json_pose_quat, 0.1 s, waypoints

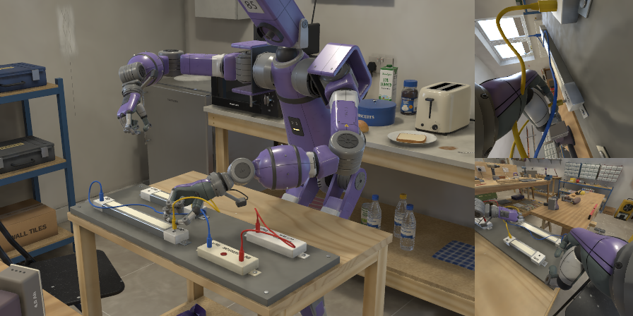R 512 -220 183, -15 44 -88, 95 32 0, 12, tips 18 28 106, 17 66 108, 6 43 74, -10 40 66. L 714 175 69, 85 22 -48, -26 96 -2, 1, tips 19 -35 107, 19 -56 108, 6 -45 63, -10 -43 56. Base. Camera 1557 1306 689, -66 -69 -31, -72 69 -1
{"right": {"position": [0.512, -0.220, 0.183], "rotation": [0.196, -0.565, -0.789, -0.141], "gripper": 0.012, "thumb": [0.018, 0.028, 0.106], "index": [0.017, 0.066, 0.108], "middle": [0.006, 0.043, 0.074], "ring": [-0.010, 0.040, 0.066]}, "left": {"position": [0.714, 0.175, 0.069], "rotation": [0.509, -0.120, 0.850, 0.060], "gripper": 0.001, "thumb": [0.019, -0.035, 0.107], "index": [0.019, -0.056, 0.108], "middle": [0.006, -0.045, 0.063], "ring": [-0.010, -0.043, 0.056]}, "base": [0.000, 0.000, 0.000]}

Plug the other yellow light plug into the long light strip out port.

{"right": {"rotation": [0.197, -0.564, -0.789, -0.141], "gripper": 0.013, "index": [0.017, 0.067, 0.108]}, "left": {"position": [0.718, 0.174, 0.067], "gripper": 0.000, "thumb": [0.019, -0.040, 0.104], "index": [0.020, -0.051, 0.106]}, "base": [0.000, -0.001, 0.000]}
